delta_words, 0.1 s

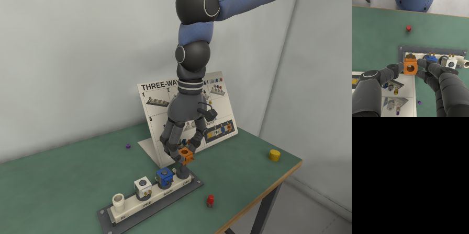R 33 315 411, -2 100 -2, -81 -3 -58, 29, tips 0 -26 176, 15 24 178, -15 25 178. Base. Camera 439, 1 45 89, 100 -2 0

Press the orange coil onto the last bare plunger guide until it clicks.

R left 1 close 15t500525490i500479493m500480494 B500500500
